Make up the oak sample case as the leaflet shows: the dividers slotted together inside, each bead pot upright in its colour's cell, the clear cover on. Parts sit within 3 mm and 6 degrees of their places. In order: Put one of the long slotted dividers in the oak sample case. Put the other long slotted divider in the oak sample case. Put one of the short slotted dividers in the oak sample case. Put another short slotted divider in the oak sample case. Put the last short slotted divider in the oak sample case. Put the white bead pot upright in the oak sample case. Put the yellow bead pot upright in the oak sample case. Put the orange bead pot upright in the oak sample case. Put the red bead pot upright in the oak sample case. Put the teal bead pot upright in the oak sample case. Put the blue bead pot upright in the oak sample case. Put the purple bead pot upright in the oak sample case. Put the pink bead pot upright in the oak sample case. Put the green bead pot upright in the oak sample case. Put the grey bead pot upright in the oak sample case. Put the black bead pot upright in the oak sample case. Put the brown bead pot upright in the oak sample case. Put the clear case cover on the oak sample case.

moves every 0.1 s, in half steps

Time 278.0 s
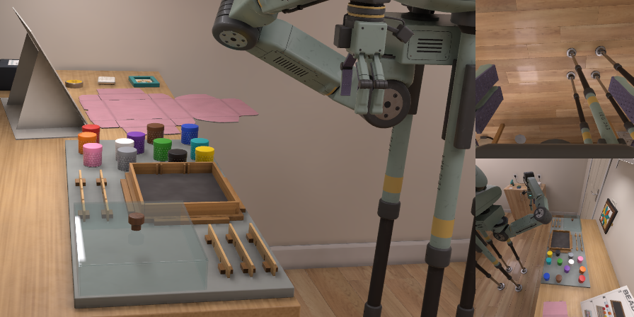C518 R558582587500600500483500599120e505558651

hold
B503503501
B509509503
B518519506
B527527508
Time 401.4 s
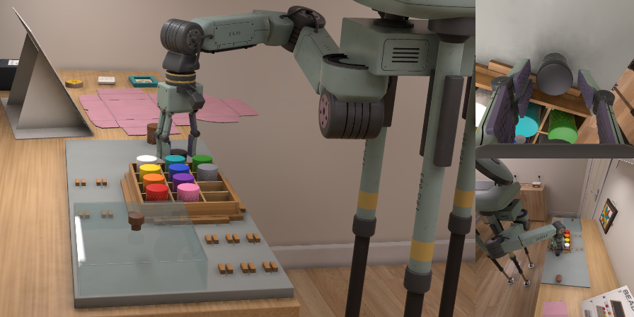C518 R476631659500600500584500554054e543571720

R500500500500500500460
R500500500500500500460
R500500500500500500460
R500500500500500500490
R500494500500500500490
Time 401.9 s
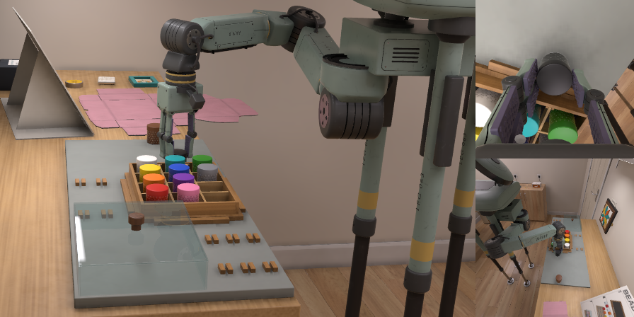C518 R476631659500600500584500554040e543571720

R500468500500496500490
R500440500500490500500
R502428496500468500500
R504430491500444500500
R513448471500432500500
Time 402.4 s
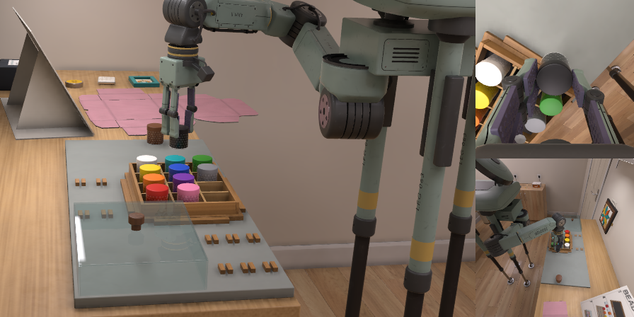C518 R477615657499600500565501576040e542569719

R522466451500432500500
R528480438500430500500
R530490434501432498500e456504486
R530496434501432498500e452506485
R531498431500430500500e447510482
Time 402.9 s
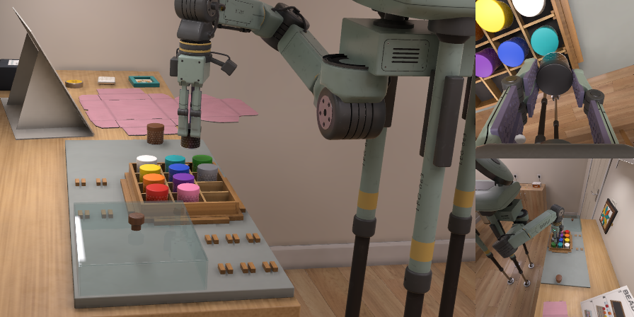C518 R485611641500600500507500600040e532570716

R531500433498432499500e443516481
R532502433498430499500e445508475
R532502435498432499500e460482471
R532502433500430500500e458478468
R532508435500432500500e444496464
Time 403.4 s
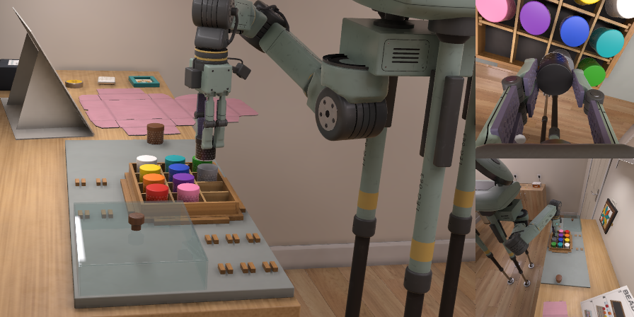C518 R493612623499600500445499584040e519569709

R527518440498436499500e438516463
R520534456498450499500
R512546473498464499500
R505536489500482500500
R501518498500494500500
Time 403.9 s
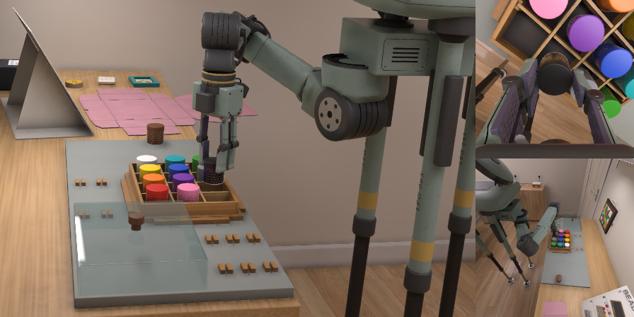C518 R497620615500600500420500561040e507575703

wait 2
R500500500
hold
R500502500
R500514500
R498526499
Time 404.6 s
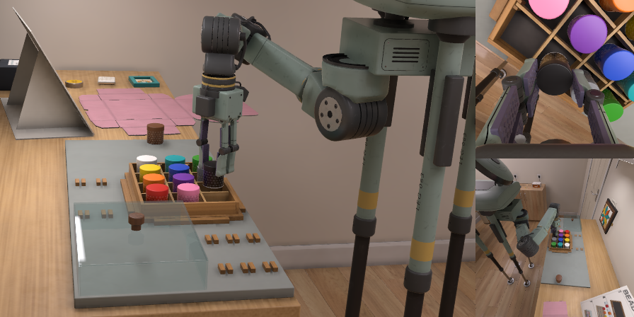C518 R497623615500600500420500560040e507576704

R498530499
R500526500
R500518500
R500512500
R500506500
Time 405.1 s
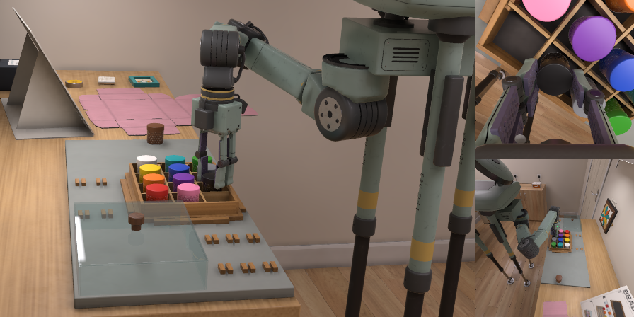C518 R497628615500600500420500561040e507579704

hold
hold
R500500500500502500516
hold
R500500500500500500500
hold
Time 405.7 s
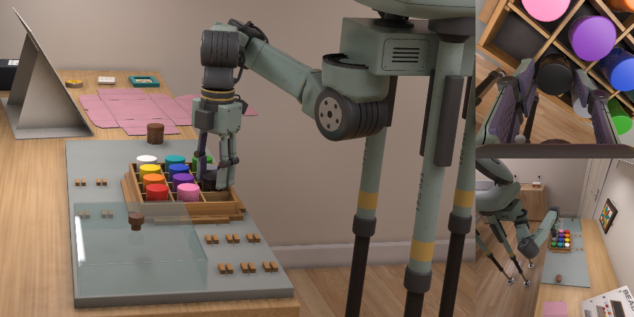C518 R497628615500600500421500561047e507579704

hold
hold
R499484502
R499456502500502500500e509474500
R492444523500508500500
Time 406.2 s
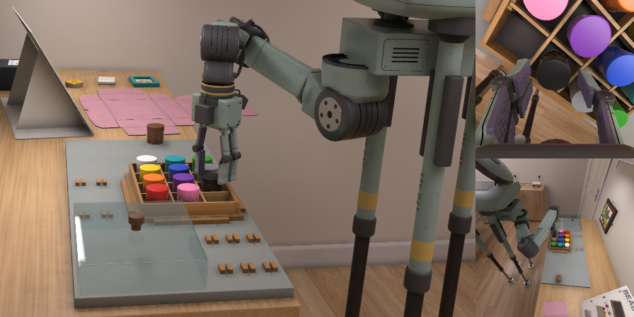C518 R497626615500600500421500561056e507577704

R476456557500516500500
R463474591500524500500
R457488610500528500500e586520557
R454496615500530500500e605496554
R452500621502532501500e600488541
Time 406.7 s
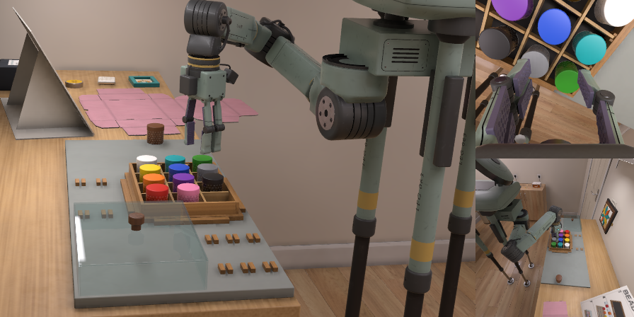C518 R487617638500600499435501576056e527578717

R451500623502532501500e581502530
R452500621502530501500
R452502621502532501500e563492516
R452502621503532499500e556474508
R451500623502532501500e540484505
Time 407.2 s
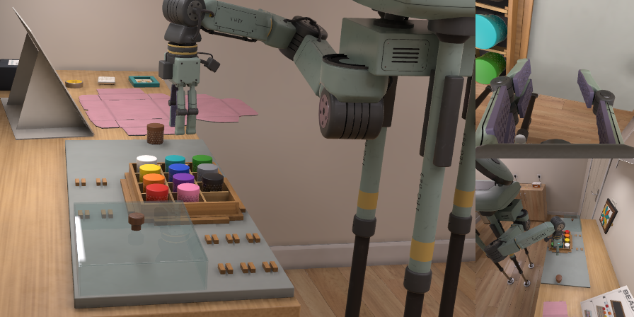C518 R475617670500600499460501592056e545577722

R451500623502530501500e524498504
R452502619502530501500
R453504619502530501500
R454514611504530502500
R462530593504526502500
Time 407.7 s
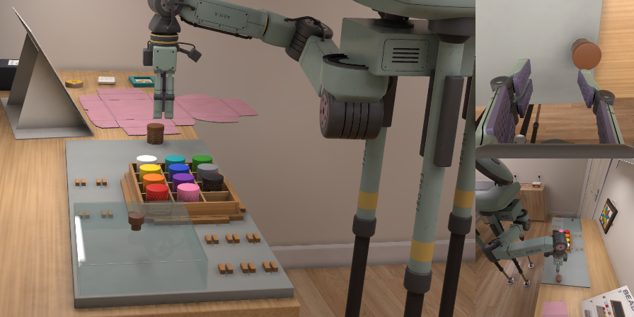C518 R463618701500600499486501599056e548578723

R474534563502520501500
R487522529502510501500
hold
R499502497
hold
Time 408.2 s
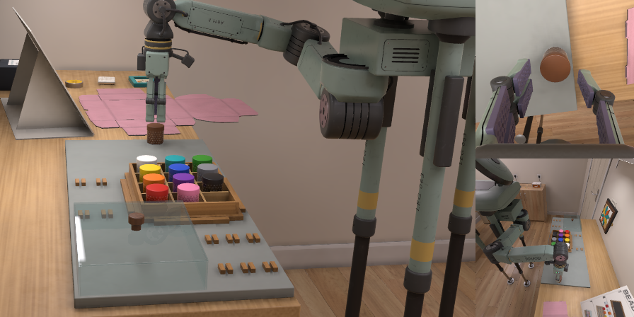C518 R459623709500600500495500600056e547581723

hold
hold
R500514500
R500530500
R500538500
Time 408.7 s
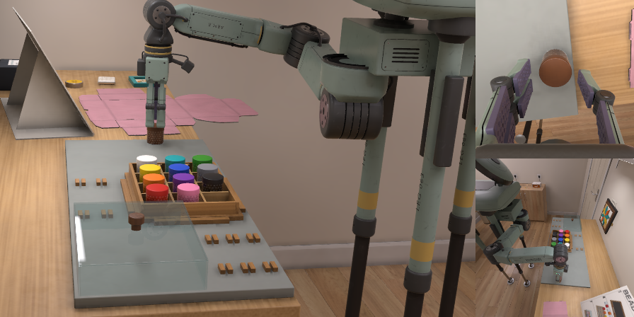C518 R459626709500600500495500600056e547582724

R500534500
R500520500
R500508500
hold
hold
R500500500500500500460
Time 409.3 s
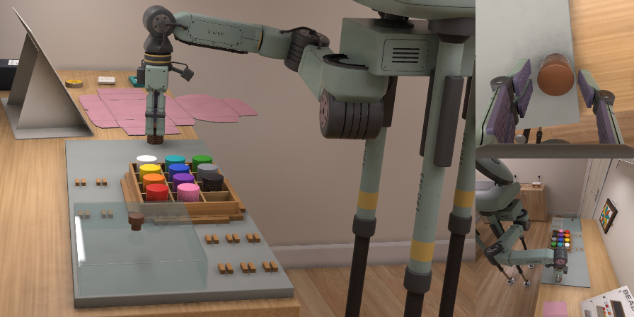C518 R459631709500600500495500600056e547584724

R500500500500500500460
R500500500500500500460
R500500500500500500460
R500500500500500500460
R500500500500500500490
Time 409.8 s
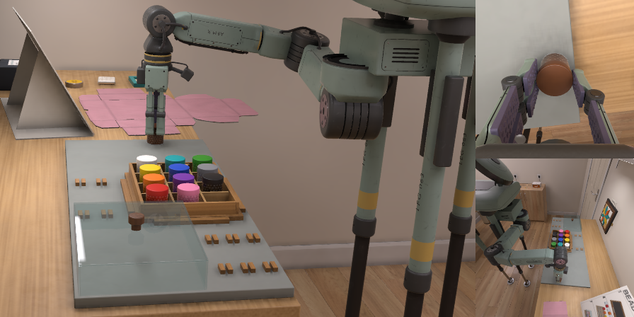C518 R459631709500600500495500600040e547584724

R500494500500500500490
R499462502500498500490
R501428498500496500500
R505414485500490500500
R513424466500484500500
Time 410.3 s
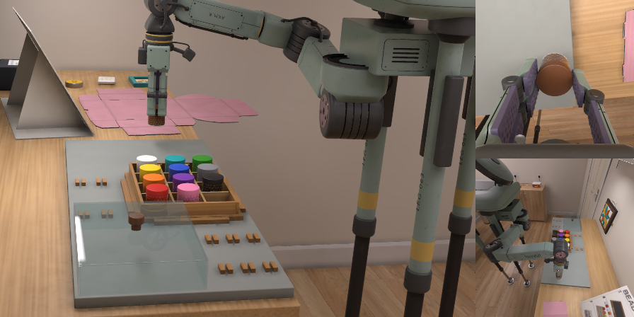C518 R460619708500600500492500600040e547579723

R525448430500478500500
R537474398500476500500
R545490382501474498500
R547496378499474497500e497488497
R548500375498474499500e488484492
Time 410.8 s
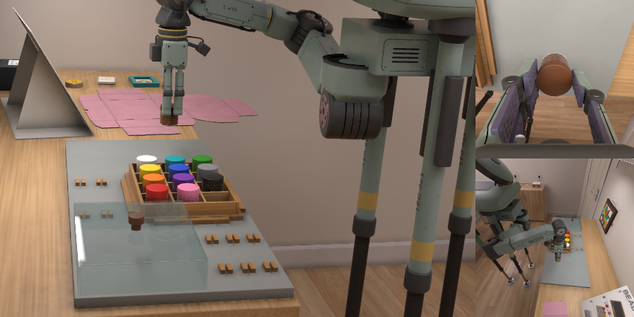C518 R469611683499600501470499595040e547574722

R547500377498474499500
R546502374496474498500
R546502374496474498500
R546500376498474499500e447476476
R546500378498474499500e442470469
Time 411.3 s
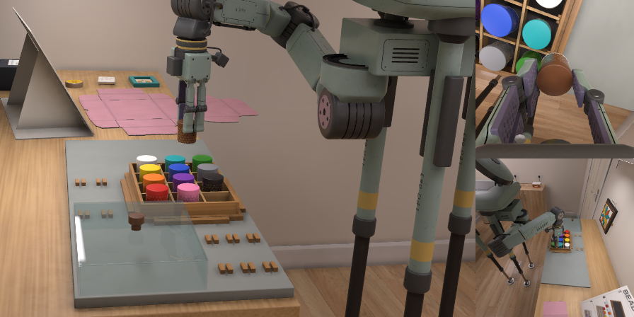C518 R483611647499600501446499584040e538569718

R548500375498472499500e431468462
R545500378498474499500e425468453
R545500378498474499500e402490445
R546502376496474498500e392500433
R545508378496474498500e391500420
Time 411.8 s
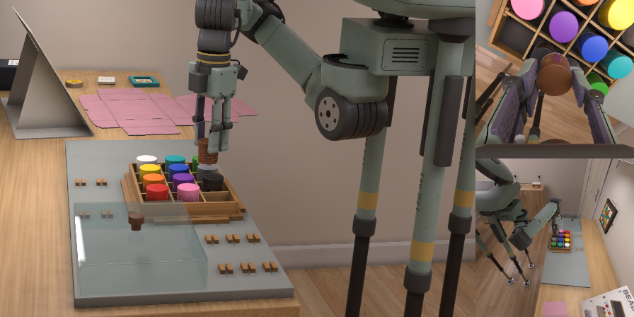C518 R495612615499600501428499569040e515563704

R542518387498476499500e395510413
R530536424498482499500
R513548462498490499500
R504538486
R500518496
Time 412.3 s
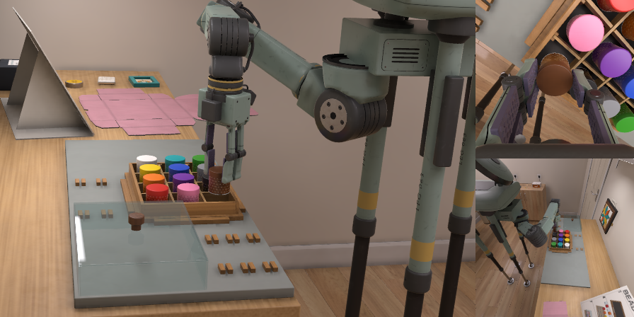C518 R500620601500600500420499560040e499566691

hold
R500500500
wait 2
R500514500
R498528499
R500532500
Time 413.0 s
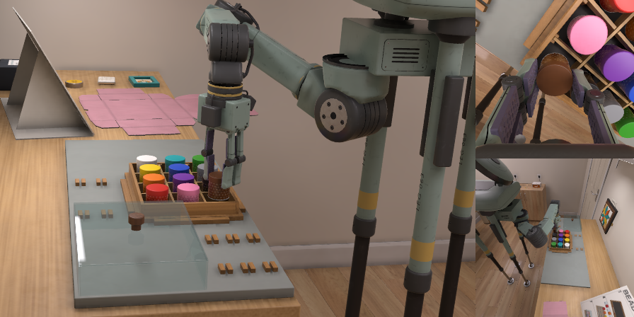C518 R500623601499600500420500561040e498568691

R500526500
R500520500
R500512500
R500506500
hold
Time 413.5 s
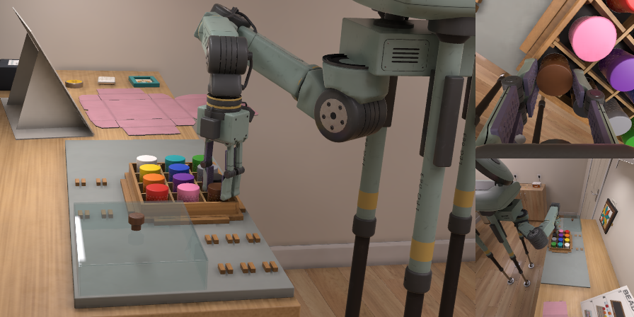C518 R500628601500600500420500561040e497570691

hold
R500500500500502500512
hold
R500500500500500500500
hold
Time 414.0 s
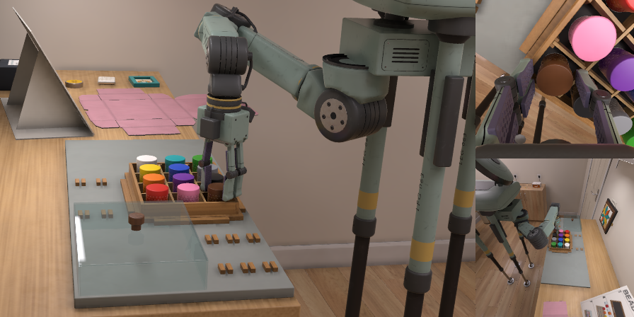C518 R500628601500600500421500561052e497570691

R500494500
R499468497500504500500
R493440490500510500500
R475438458500520500500e479472455
R456450423500530500500e452480421
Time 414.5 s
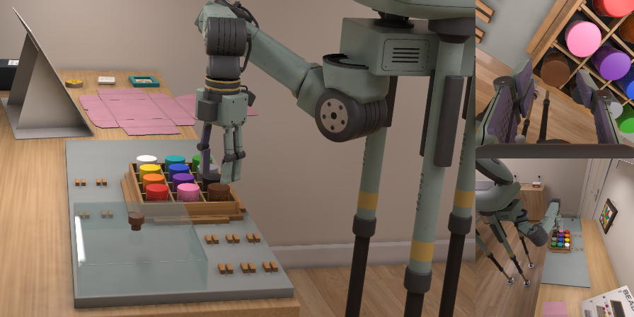C518 R499620599499600500424500565052e496565687

R442474401500534500500e447480399
R437490392500538500500e442502390
R438498390500538500500e448508388
R436502385499538502500
R435502387499538502500
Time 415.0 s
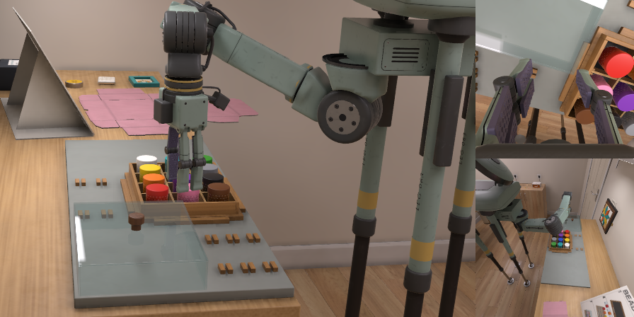C518 R482615569501600501452500588052e483564659

R436500390499538502500
R442502401498534504500
R453502419498528504500
R470500449497518503500
R486500478
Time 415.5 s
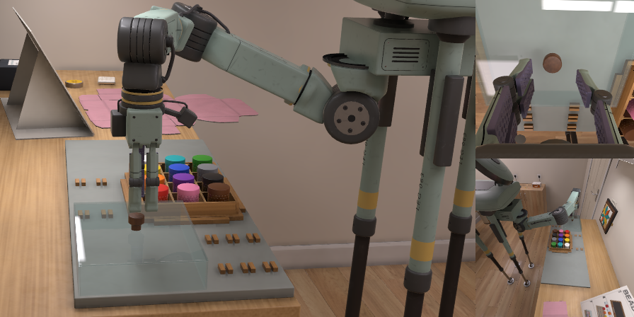C518 R469615546501600501477499597052e480563635

R495502496499502502500
hold
hold
hold
R497516501497500501486
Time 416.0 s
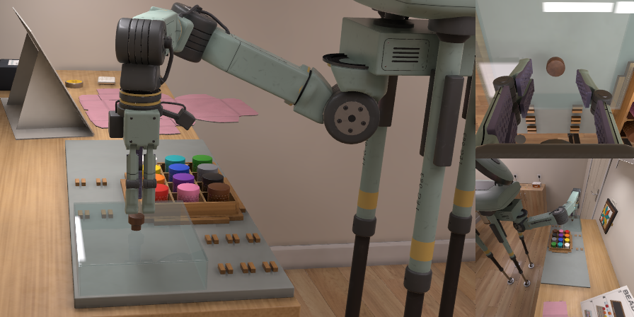C518 R468615546500600500478500598052e480563635

R497532501
R499540502
R500536500
R499522502
R499508502
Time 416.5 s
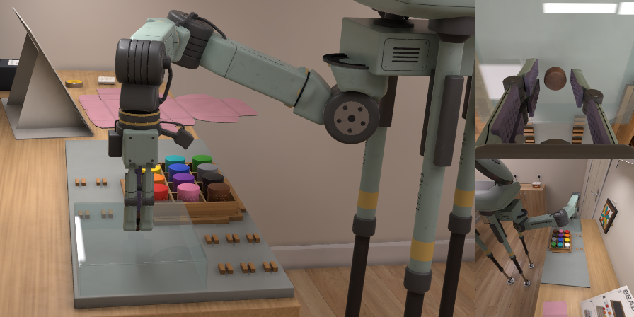C518 R468623546499600499478500598038e479567636

R500502500
hold
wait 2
R500498500500500500462
hold
R500500500
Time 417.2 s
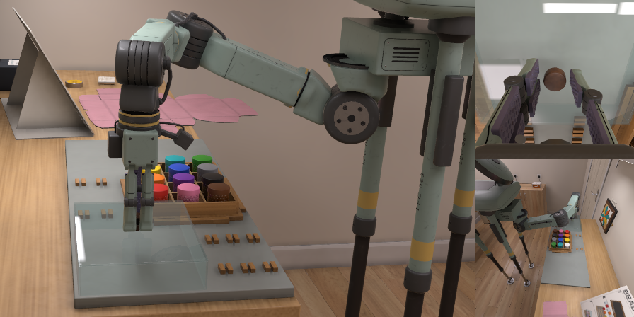C518 R468623546499600499478500598034e479567636

hold
hold
hold
hold
hold
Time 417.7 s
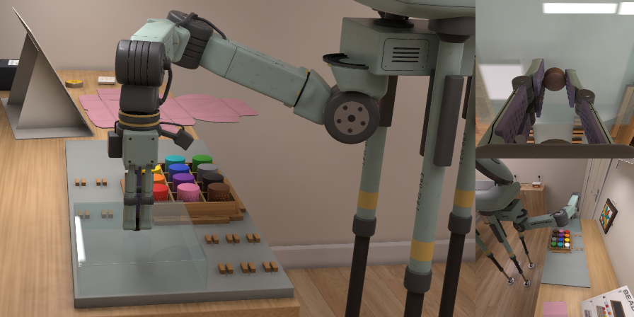C518 R468623546499600499478500598024e479567636

R500480500
R500444500
R503416508
R505408522500500500500
R508430550e510482540
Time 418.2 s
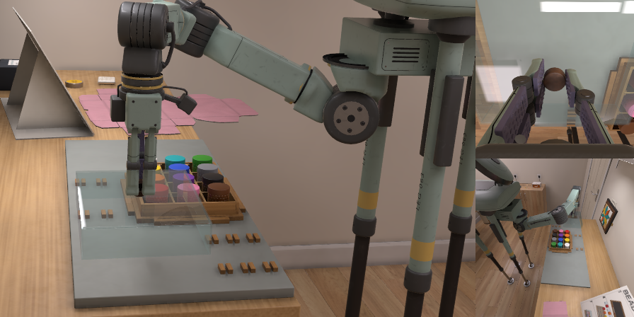C518 R469609548500600499478500598024e481561637

R513454583e504504574
R518480605
R519492612
R521498617
R521500617
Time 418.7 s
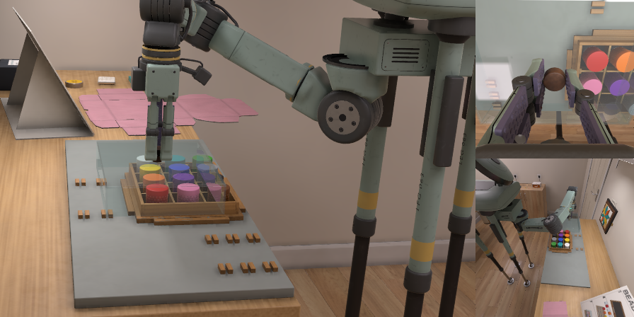C518 R473603577499600499478501598024e485562662

R520500615e541510609
R520500615e553504605
R522500616e558510603
R520500615e560522600
R520504606e557530587
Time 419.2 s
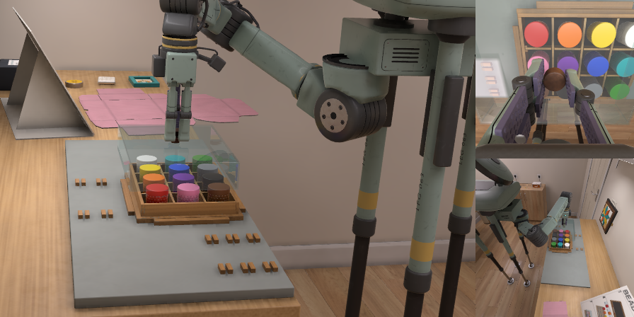C518 R479603607499600499478501598024e498566690

R517514593e559526577
R513530568e552518559
R505548533e528518535
R501546507500498500500e506518511
hold
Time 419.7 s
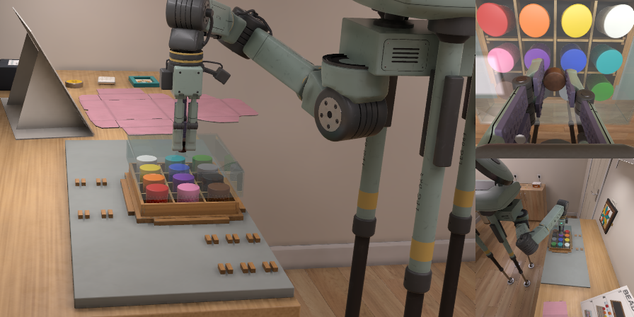C518 R481613619500600499477501597024e508572703

R501504498500500500500
hold
hold
hold
hold
R499502502
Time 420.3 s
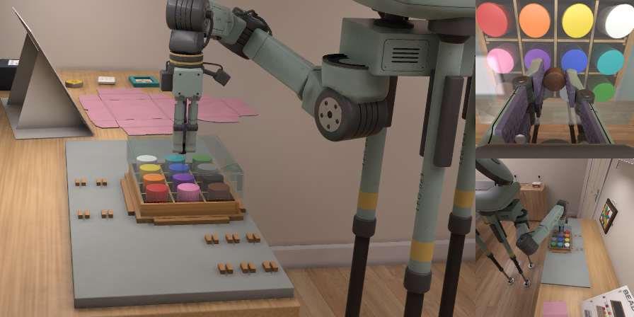C518 R481613618500600499477500597024e508572703

R498508504
R499510502
R500510500
R500510500
R500510500
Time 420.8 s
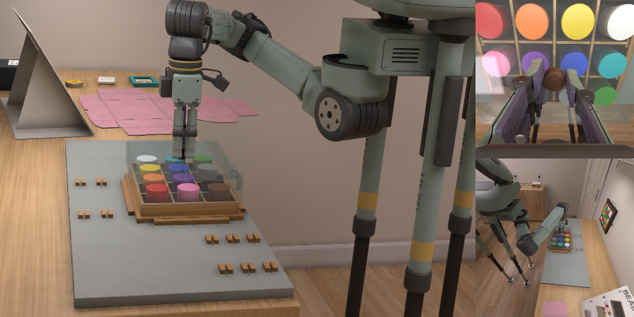C518 R481616619500600499477500597024e508574703

R500508500
R500508500
R500510500
R500510500
R500510500
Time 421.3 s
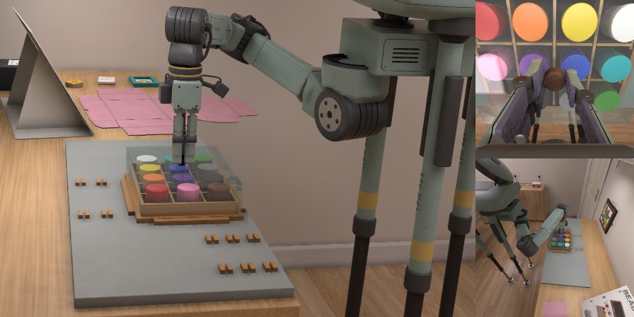C518 R481619619500600499477500597024e507576704

R500510500
R500510500
R500506500
hold
hold
R500498500
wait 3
R500500500500500500535
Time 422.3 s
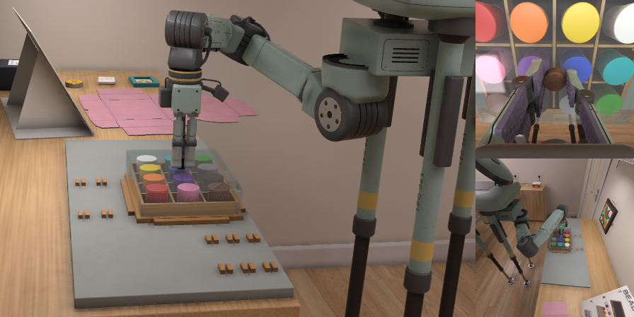C518 R481621619500600499478500597024e507577704

hold
hold
hold
hold
hold
